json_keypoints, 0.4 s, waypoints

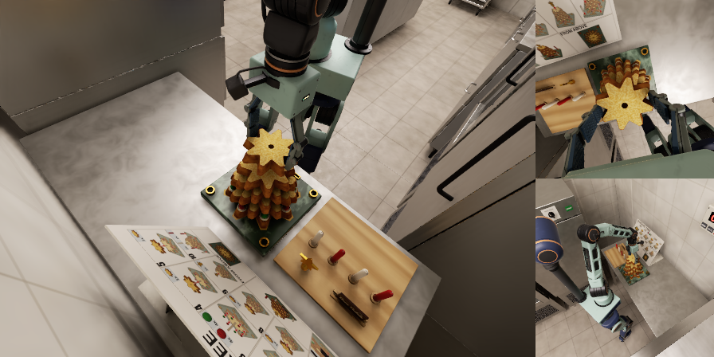R 444 59 216, 0 1 -100, -34 -94 -1, 97. Base. Camera 781 153 608, -55 -14 -82, -40 91 11
{"arm": {"points": [444.2, 58.2, 336.2, 464.1, 114.3, 216.6, 424.7, 3.9, 215.8]}, "base": [0.0, 0.0, 0.000]}

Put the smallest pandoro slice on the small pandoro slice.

{"arm": {"points": [443.7, 59.1, 328.2, 463.7, 113.4, 208.3, 425.1, 4.7, 208.1]}, "base": [0.5, -0.2, 0.000]}
